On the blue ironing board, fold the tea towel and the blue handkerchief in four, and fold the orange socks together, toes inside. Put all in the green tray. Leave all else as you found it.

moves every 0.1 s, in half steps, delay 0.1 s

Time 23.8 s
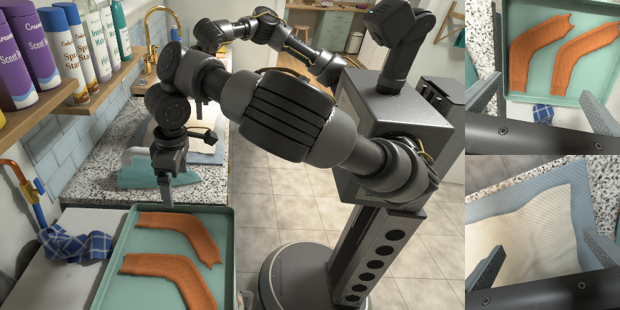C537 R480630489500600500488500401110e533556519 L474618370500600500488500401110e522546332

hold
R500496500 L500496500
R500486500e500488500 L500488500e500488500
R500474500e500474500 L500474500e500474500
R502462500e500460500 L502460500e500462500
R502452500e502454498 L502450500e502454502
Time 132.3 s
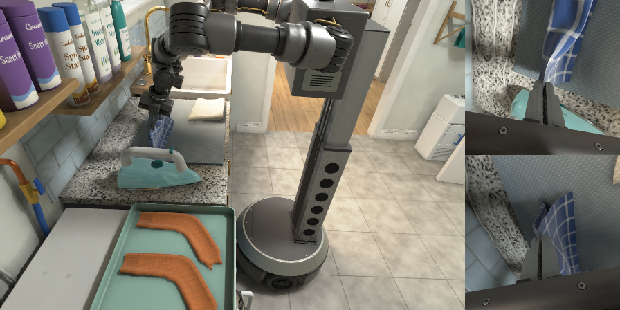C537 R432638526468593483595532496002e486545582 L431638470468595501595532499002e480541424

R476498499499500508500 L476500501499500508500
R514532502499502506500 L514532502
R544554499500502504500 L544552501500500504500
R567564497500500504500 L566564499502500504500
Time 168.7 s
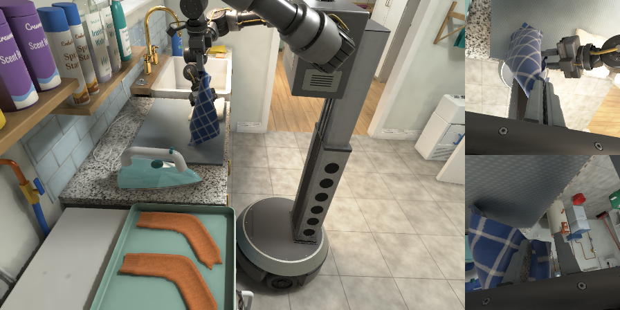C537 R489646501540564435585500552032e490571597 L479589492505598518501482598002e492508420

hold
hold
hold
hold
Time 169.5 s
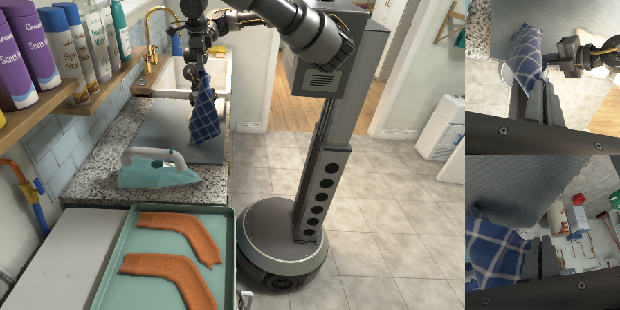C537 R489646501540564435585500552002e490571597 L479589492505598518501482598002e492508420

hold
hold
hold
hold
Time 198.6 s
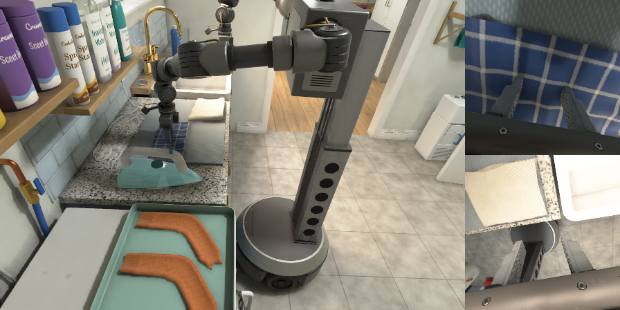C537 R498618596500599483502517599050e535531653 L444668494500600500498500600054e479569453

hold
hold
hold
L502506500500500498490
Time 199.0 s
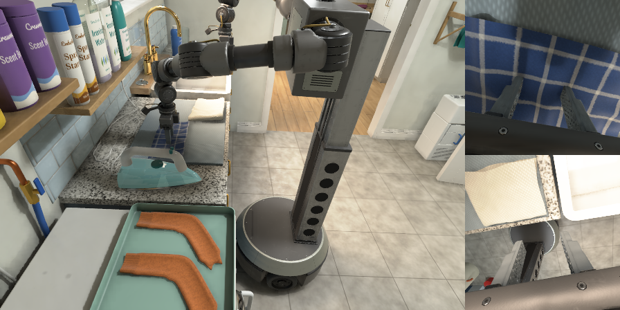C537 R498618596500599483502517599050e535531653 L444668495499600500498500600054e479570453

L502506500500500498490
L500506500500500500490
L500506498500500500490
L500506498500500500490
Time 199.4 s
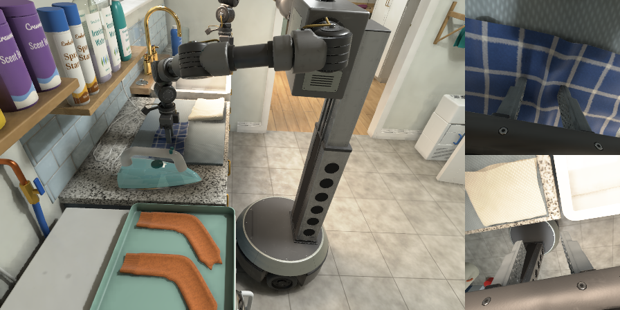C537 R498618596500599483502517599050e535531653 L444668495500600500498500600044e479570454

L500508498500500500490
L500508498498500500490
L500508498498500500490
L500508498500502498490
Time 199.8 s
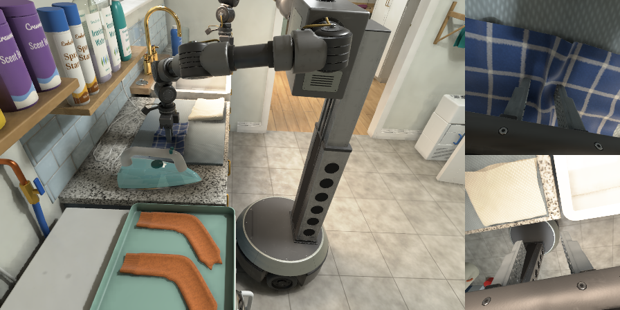C537 R498618596500599483502517599050e535531653 L444668495499600500498500600027e479570454

L500508498500500498490
L500508498500500500490
L502508498498500500491
L502508498500500500491
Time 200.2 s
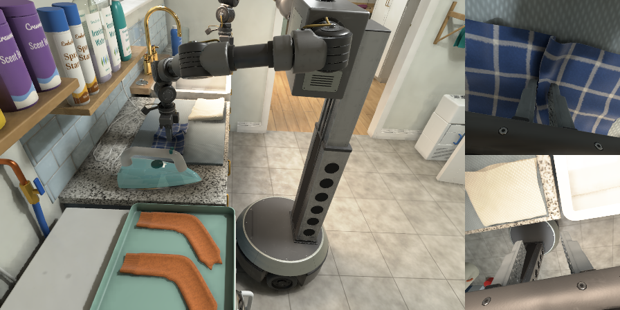C537 R498618596500599483502517599050e535531653 L444668495500600500499500600011e479570454

L500508496498500500495
hold
hold
hold
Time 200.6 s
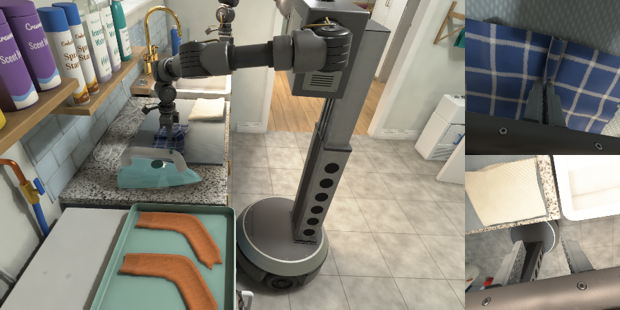C537 R498618596500599483502517598050e535531653 L444668495499600500499500600003e479570454

hold
L500508496500500498490
hold
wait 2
L500478502
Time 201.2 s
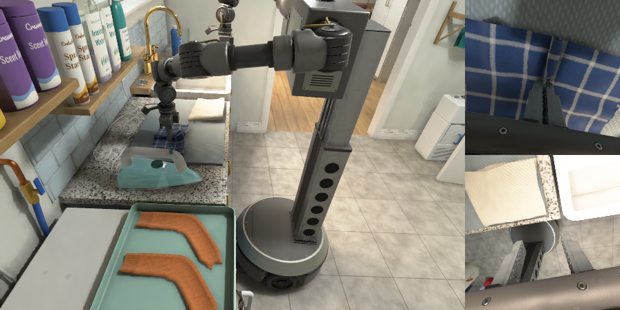C537 R498618596500599483502517598050e535531653 L444668495500600500499500600003e479570454

L499452508
L496434516
L500440514
L501460510
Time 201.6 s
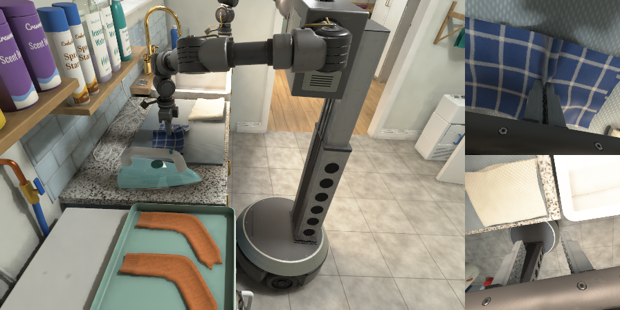C537 R498618596500599483502517599050e535531653 L443660496500600500498500600003e478565454

hold
hold
hold
hold
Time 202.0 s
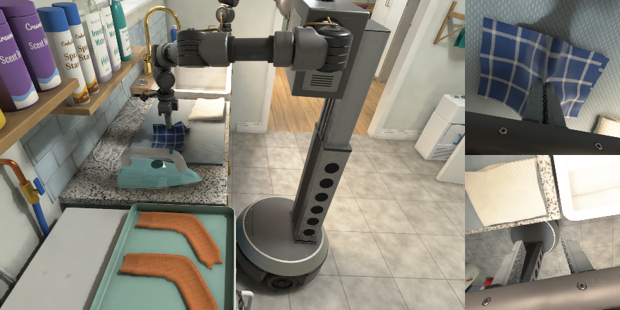C537 R498618596500599483502517599050e535531653 L444655498500600500499500600003e478561454

hold
hold
hold
L501478512
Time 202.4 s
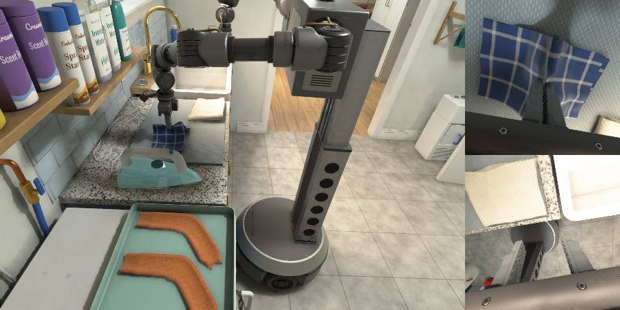C537 R498618596500599483502517599050e535531653 L444655498500600500499500600003e478561454

L499452526
L499430550502500502500e502452534
L500424570504502504500e505448547
L502430591505502507500
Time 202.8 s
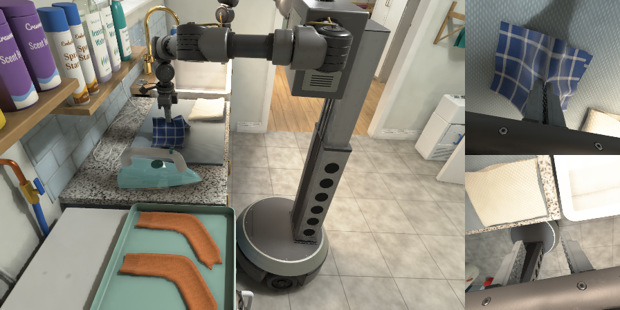C537 R498618596500599483502517599050e535531653 L443647502500600501498499600003e478556457

L501442601507502507500
L499454604511502509500
L497460598515502512500
L498470576515502512500
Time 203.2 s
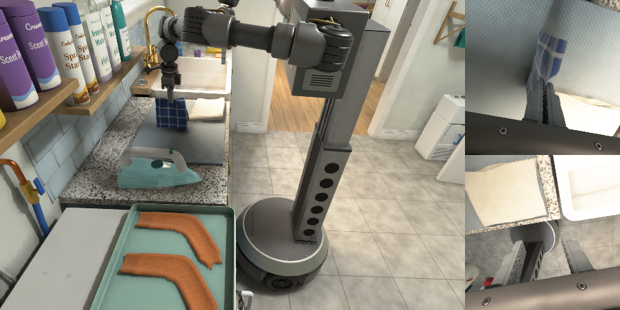C537 R498618596500599483502517599050e535530653 L443635522495600505500495600003e481549471

L498478552513502509500
L499488526510502505500
hold
hold
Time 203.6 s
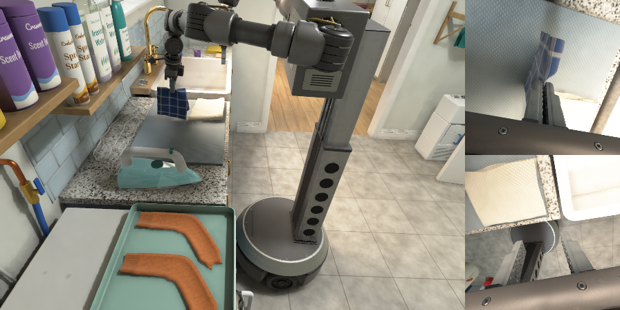C537 R498618596500599483502517599050e535530653 L443630534489598514502486599003e482548474

hold
hold
hold
hold
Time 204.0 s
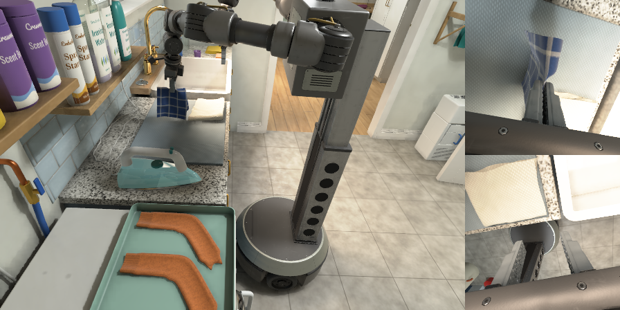C537 R498618596500599483502517599050e535530653 L443630534489598515502486599003e482548473

hold
hold
hold
hold
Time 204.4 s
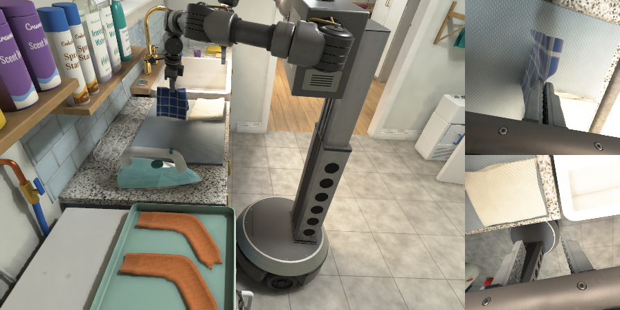C537 R498618596500599483502517599050e535530653 L443630534489598515502486599003e482548473

hold
hold
hold
hold
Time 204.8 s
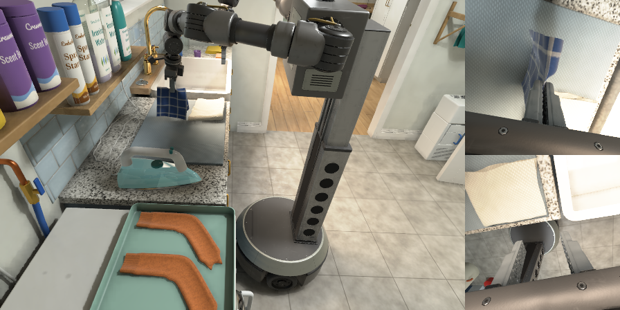C537 R498618596500599483502517599050e535530653 L443630534489598514502486599003e482548473

hold
hold
hold
hold
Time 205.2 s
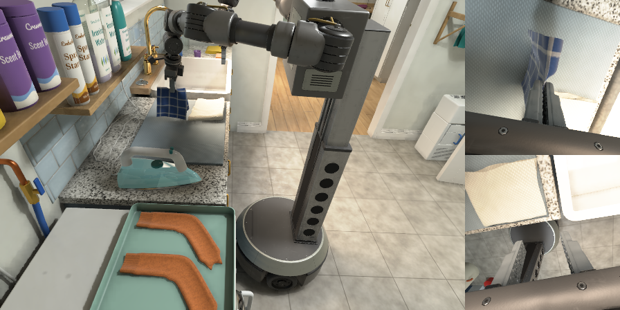C537 R498618596500599483502517599050e535530653 L443630534489598514502486599003e482548473

L502522486508500497500
L501544472517500494500
L499562454525502493500
L496562445529502495500
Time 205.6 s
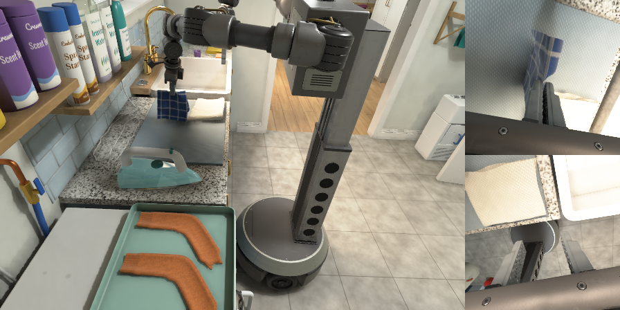C537 R498618597500598483502517598050e535531653 L443635532490598519502481598003e480551467

L499564436533502496500
L500560430534502498500
L502560426534502500500
L500560424534500500500
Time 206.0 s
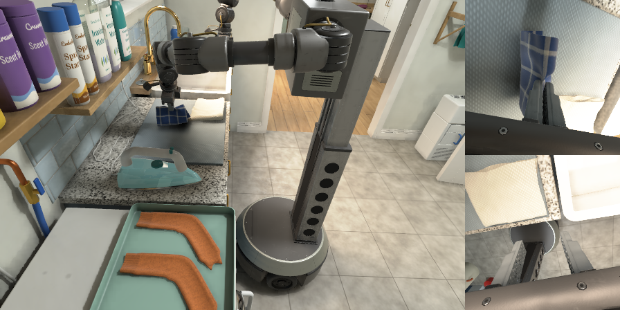C537 R498618596500599483502517598050e535531653 L443647520494592539503461592003e478564442

L500560424534500500500
L498558425534500500500
L501548440528502501500
L501536454522500500500
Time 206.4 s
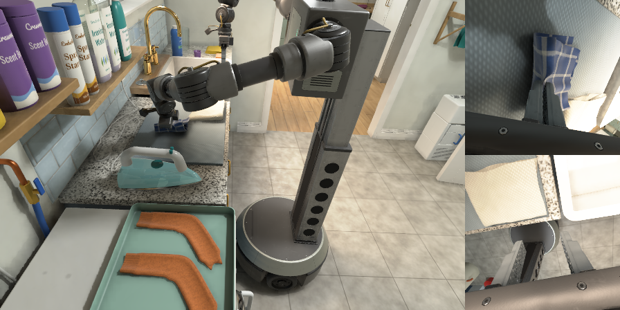C537 R498618596500599483502517598050e535531653 L443659505494580559503441581003e484578419

L499518476512500501500
hold
hold
hold
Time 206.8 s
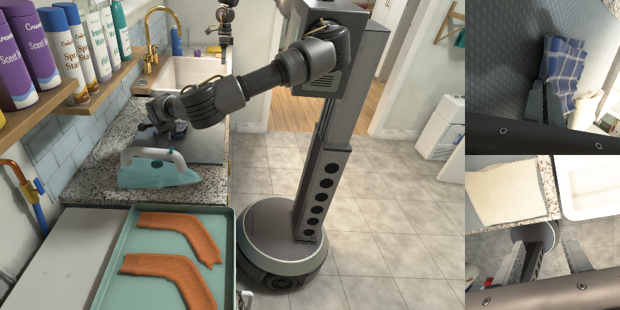C537 R498618596500599483502517599050e535530653 L443664498494574567504433574003e488584412

hold
hold
L500498498500500500525
L501494494
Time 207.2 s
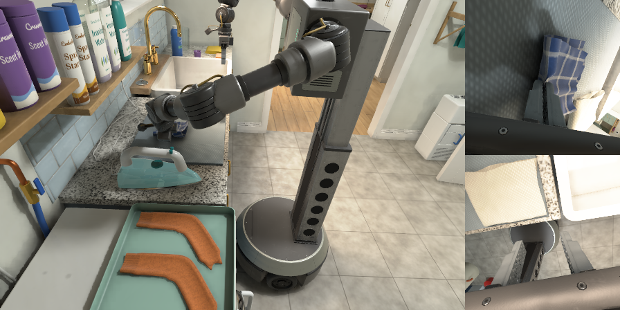C537 R498618596500599483502517599050e535530653 L443664498494574567503433574003e488584412

L500488482
L499480470e501478474
L500458466
L502434464496500500500
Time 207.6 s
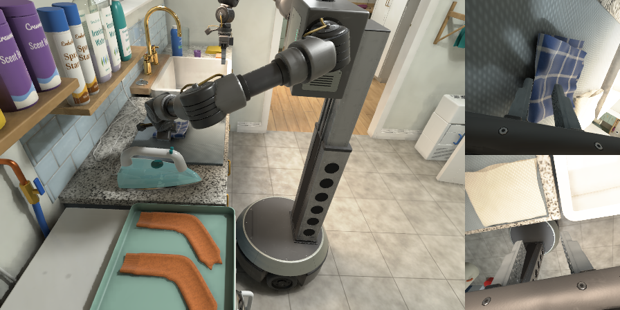C537 R498618596500599483502517598050e535531653 L443662495494574567504433574028e488582409

L508414449484500500500
L516406427470498501500
L519404414462498502500
L522406408456498501500
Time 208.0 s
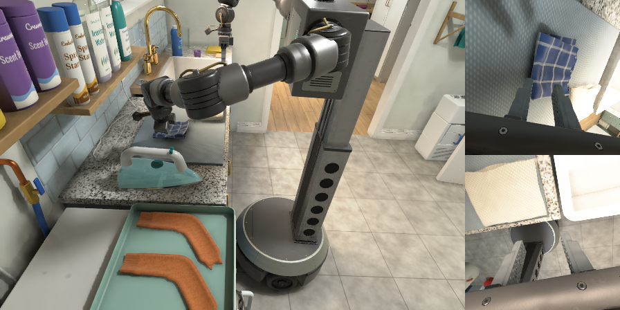C537 R498618596500599483502517599050e535531653 L444646485493580559503441581028e489568400

L523410404454498499500
L521412400456494499500
L518422393460478496500e516410486
L514436387465460490500e518426486
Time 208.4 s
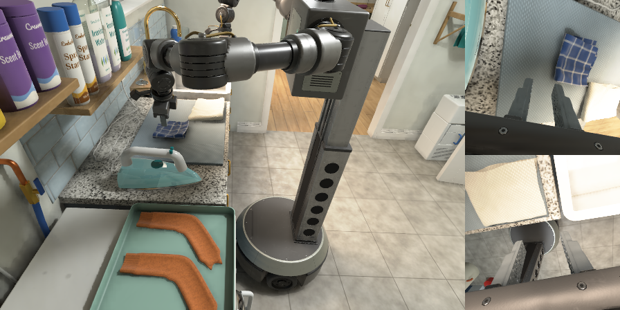C537 R498618596500599483502517599050e535531653 L448628466491594533501467594028e490548395

L508454386473442487500e522438480
L504472392483428488500e527450475
L499490399491422491500e527462475
L496498407495420491512e525482471
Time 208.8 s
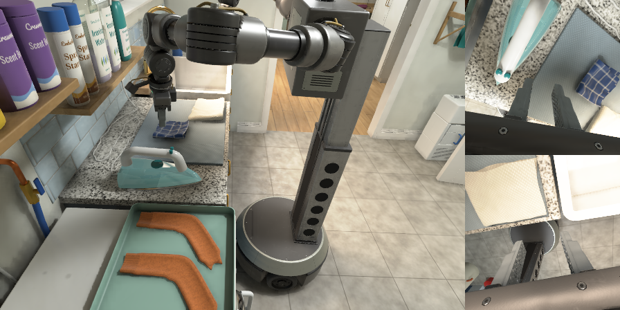C537 R498618596500599483502517599050e535531653 L450618444490599511464486592028e495535390

L494508407497420494500e524502468
L493518401499422494500e524516464
L492534392499430494500e522524466
L488548386497442494500
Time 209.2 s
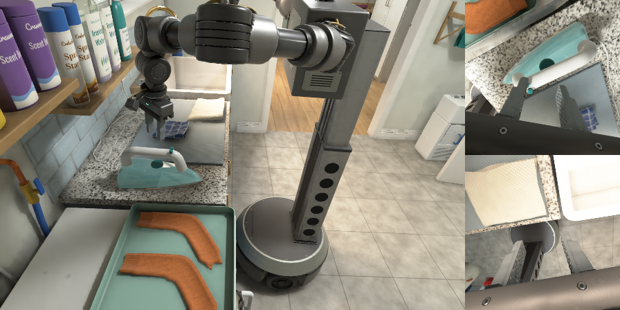C537 R498618596500599483502517598050e535531653 L449619424490599504420490559040e501534384

L488566388497462494500
L485578396499480492500
L487584402499492492500
L485580414499500492500
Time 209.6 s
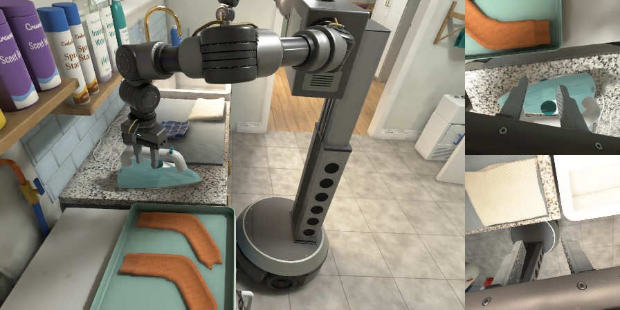C537 R498618596500599483502517599050e535531653 L447631402495600501406495533040e503542379

L489564432499502494500
L493544455
L496522479
L499506494
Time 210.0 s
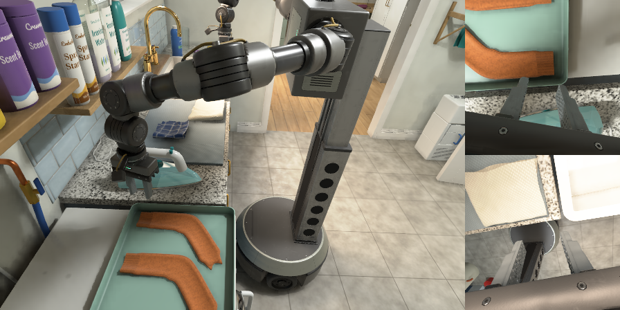C537 R498618596500599483502517599050e535531653 L445645388500600500405500532040e500550381

hold
hold
hold
hold
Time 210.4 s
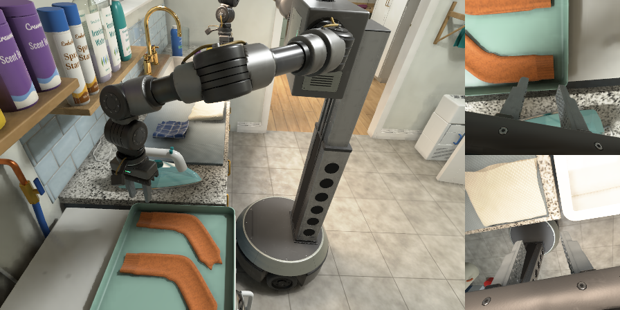C537 R498618596500599483502517599050e535531653 L445645387500600500405500532040e500551381

L500528502
L502558504500500498500
L503588508
L501600508
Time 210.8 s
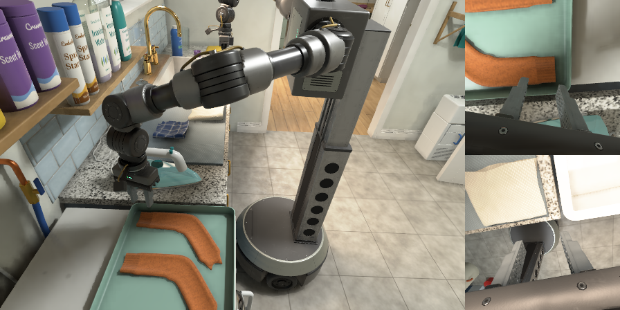C537 R498618596500599483502517599050e535531653 L445653387501600500405500532040e499554382

L501596506e487556525
L502574502e490542521
L502548502
L502530500
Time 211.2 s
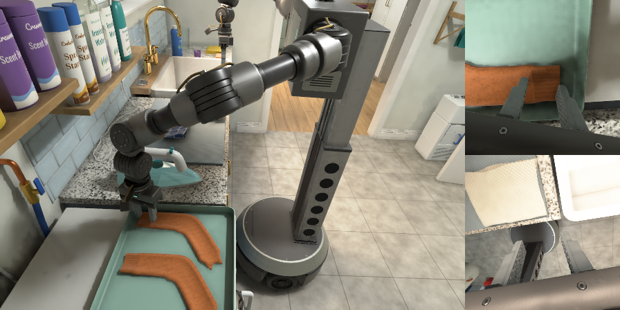C537 R498618596500599483502517599050e535531653 L445671388501600500405501532040e496565388

L500516500
hold
hold
hold
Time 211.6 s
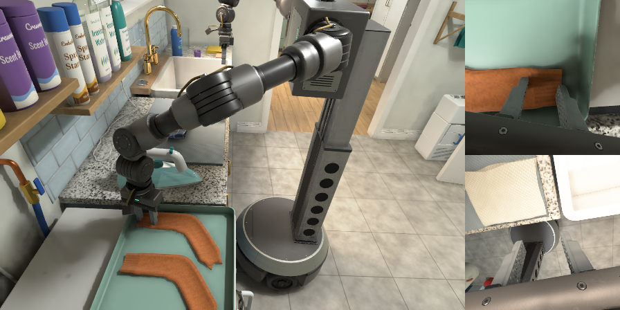C537 R498618596500599483502517598050e535531653 L445673389500600500405500532040e496568389

L500506500500500500490
L500506500498500500490
L500506500500500500490
L502506498500500498490
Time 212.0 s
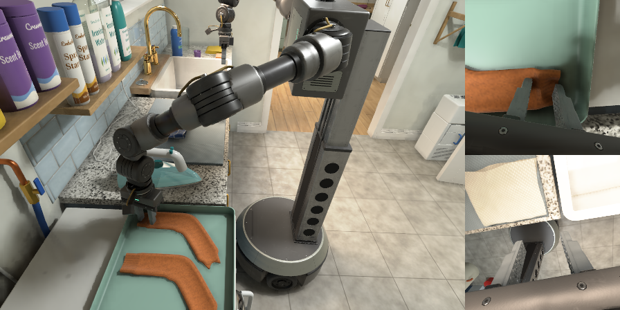C537 R498618596500599483502517598050e535531653 L445673389500600500405500532030e496568388

L502506498500500498490
L502506498500500498490
L502506498500500498490
L502506498500500498490
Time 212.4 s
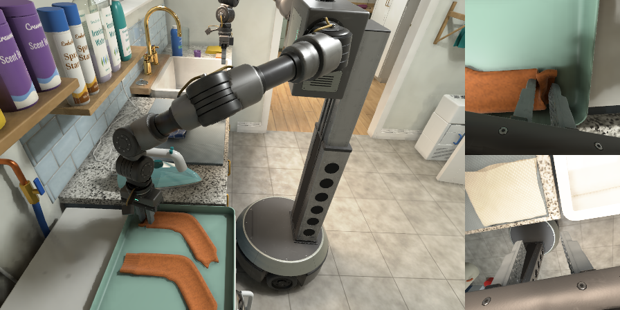C537 R498618596500599483502517598050e535531653 L445673389500600500405500532013e496568389

L502506498498500500494
L502506498500500500495
hold
hold
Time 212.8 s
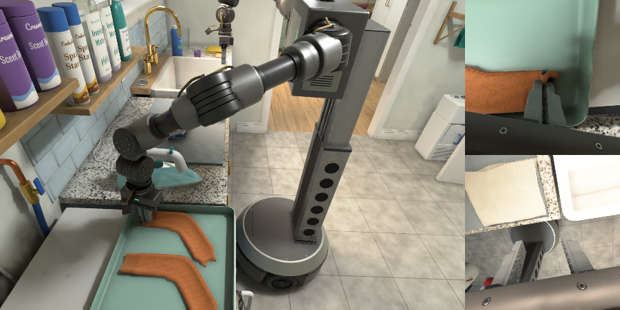C537 R498618596500599483502517598050e535531653 L445673389500600500405500532004e496568388

hold
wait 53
L513484495500500502500
L523460492499500506500
L536428486503500510500
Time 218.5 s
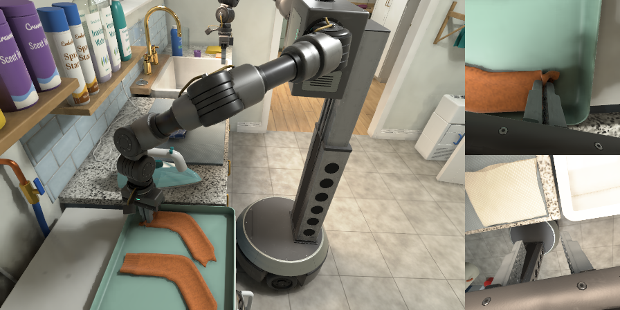C537 R498618596500599483502517598050e535531653 L446671388499600500405499532004e497567387

L548408483504500515500
L556394480504500517500
L558392482502500516500
L556394482504500517500
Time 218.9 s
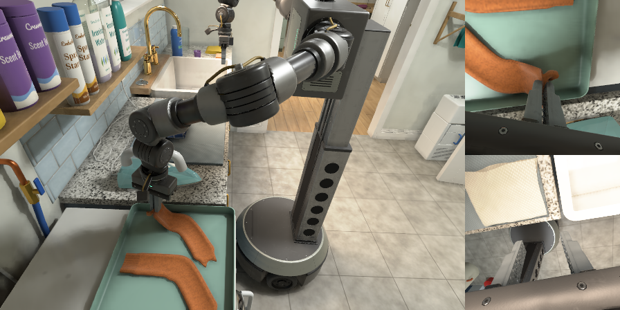C537 R498618596500599483502517599050e535531653 L456652385488599502406488532004e512555369

L554394482504500517500e609462437
L555394480504500517500
L556394482504502517500
L556394480504500517500
